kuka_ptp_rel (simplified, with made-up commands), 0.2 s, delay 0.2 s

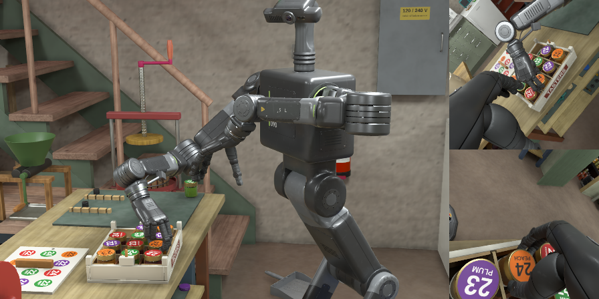R joints 47 12 -46 68 74 -85 -72, 466 -20 70, 0 0 -100, -29 96 0, 44, tips 16 15 125, 24 74 126, 6 75 125, -10 43 56, -22 42 51. L joints 109 65 -104 133 89 -51 15, 347 149 291, 0 0 -100, -57 82 0, 96, tips 15 12 123, 21 -106 124, 4 -106 125, -13 -107 122, -28 -104 102. Torso joints 375. Base. Camera 1010 1564 740, -42 -88 -23, -90 44 -2

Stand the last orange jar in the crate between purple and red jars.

R: PTP_REL {A1 0.43, A2 0.33, A3 0.26, A4 1.02, A5 0.29, A6 -0.79, A7 0.88}
R: GRIP(48.2)
R: SET_thumb({thumb_x -0.2, thumb_y -1.3, thumb_z -0.1})
R: SET_index({index_x 0.4, index_y 1.7, index_z -0.1})
R: SET_middle({middle_x 0.0, middle_y 1.8, middle_z 0.1})
L: PTP_REL {A1 0.02, A2 0.00, A3 0.01, A4 0.07, A5 -0.05, A6 -0.02, A7 0.09}
